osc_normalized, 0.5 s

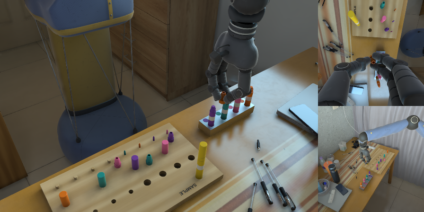R 930 29 201, -6 -1 -100, -100 -4 6, 0, tips 0 -11 177, 15 12 178, -15 8 178. Base. Camera 1369 -461 686, -65 42 -64, 54 84 0

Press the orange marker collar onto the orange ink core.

[-0.241, 0.700, -0.064, 0.000, 0.000, 0.000, 1.00, 0.000, 0.000, 0.000, 0.000, 0.000, 0.000, 0.000, 0.000, 0.000, 0.000, 0.000, 0.000]
